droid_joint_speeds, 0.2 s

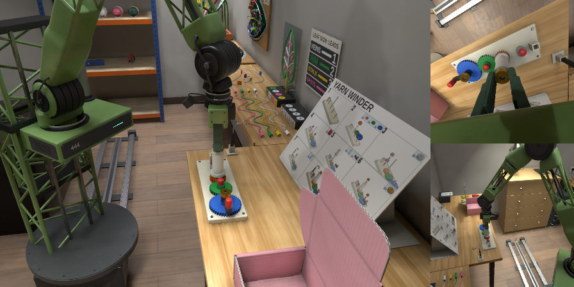R joints 0 29 119 0 32 149, 719 0 119, 0 0 -100, -52 86 0, 25. Torso joints 585. Base. Camera 1128 -697 580, -45 75 -48, 86 51 0

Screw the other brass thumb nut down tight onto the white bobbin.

[0.01, -0.01, 0.01, 0.03, -0.04, 1.05, 0.85, 0.000, 0.000, 0.000, 0.00]
